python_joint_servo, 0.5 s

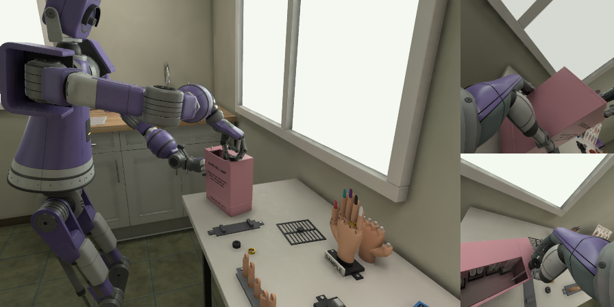R joints 91 24 -92 95 43 -88 97, 528 -57 236, 0 1 -100, 92 -38 0, 17, tips 11 30 124, 24 62 125, 6 62 125, -10 40 62. L joints 38 41 -72 74 56 32 82, 493 107 113, 32 -94 -9, -95 -32 0, 96, tips 15 15 122, 21 -101 126, 4 -98 126, -13 -98 123. Torso joints 525. Base. Camera 348 -1075 607, 16 93 -33, 99 -16 0
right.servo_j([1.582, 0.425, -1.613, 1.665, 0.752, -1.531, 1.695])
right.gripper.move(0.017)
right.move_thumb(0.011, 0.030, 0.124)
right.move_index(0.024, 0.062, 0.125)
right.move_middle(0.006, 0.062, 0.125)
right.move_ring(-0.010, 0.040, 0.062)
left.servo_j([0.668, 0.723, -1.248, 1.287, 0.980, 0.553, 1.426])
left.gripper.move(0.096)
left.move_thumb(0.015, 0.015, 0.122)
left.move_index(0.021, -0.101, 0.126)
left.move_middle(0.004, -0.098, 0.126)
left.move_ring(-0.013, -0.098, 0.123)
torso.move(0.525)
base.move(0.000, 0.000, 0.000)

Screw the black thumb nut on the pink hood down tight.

right.servo_j([1.578, 0.314, -1.596, 1.538, 0.792, -1.724, 1.923])
right.gripper.move(0.002)
right.move_thumb(0.021, 0.055, 0.115)
right.move_index(0.021, 0.051, 0.121)
right.move_middle(0.006, 0.049, 0.119)
right.move_ring(-0.010, 0.042, 0.056)
left.servo_j([0.668, 0.725, -1.246, 1.293, 0.982, 0.549, 1.424])
left.gripper.move(0.085)
left.move_thumb(0.015, -0.007, 0.126)
left.move_index(0.020, -0.087, 0.129)
left.move_middle(0.004, -0.090, 0.126)
left.move_ring(-0.013, -0.095, 0.122)
